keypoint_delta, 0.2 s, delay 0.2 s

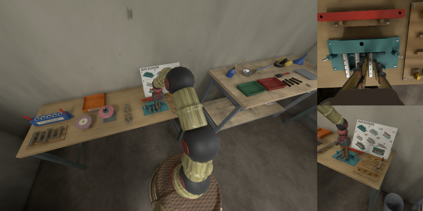R -5 803 627, 1 100 -1, 96 0 28, 18. Camera 841, 0 78 62, 100 0 0

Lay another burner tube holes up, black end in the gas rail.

R500500503505499501494499498
